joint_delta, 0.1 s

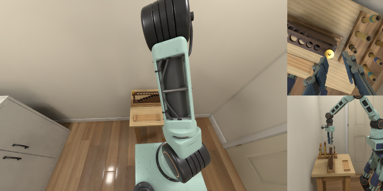R joints -23 34 -39 105 27 50 114, 506 -61 214, 1 -1 -100, 60 -80 1, 34. Torso joints 411. Base. Camera -5 130 761, 62 -4 -78, -6 -100 0

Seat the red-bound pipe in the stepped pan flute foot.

R564486558475447507267500 B500500500
